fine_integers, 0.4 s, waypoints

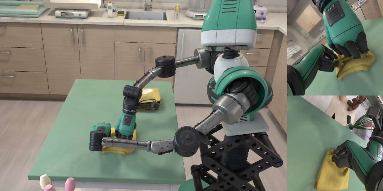R 498 184 48, -1 -37 -93, 24 90 -36, 0, tips 17 44 122, 20 58 126, 4 54 125, -13 50 122, -28 52 109. L 597 181 44, -1 -46 -89, -2 89 -46, 0, tips 18 -45 122, 21 -60 126, 3 -55 125, -12 -50 122, -28 -53 109. Base. Camera 439 1315 850, 0 -89 -46, -100 -2 3
49834,18356,4825,3756,30235,-5849,0,1658,4433,12195,2039,5845,12571,390,5396,12497,-1278,5034,12160,-2801,5171,10945,59707,18093,4392,274,-30392,7489,0,1787,-4486,12194,2147,-5965,12623,329,-5529,12453,-1226,-5047,12162,-2804,-5279,10934,0,0,0

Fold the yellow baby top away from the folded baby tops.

49828,18756,4825,3722,30546,-4488,0,1624,4777,12049,2081,5186,12323,400,5451,12402,-1278,5584,12160,-2801,5679,10945,59703,18293,4392,304,-30673,5901,0,1629,-4738,12046,2066,-5173,12327,434,-5527,12404,-1226,-5655,12161,-2803,-5779,10934,-22,41,7
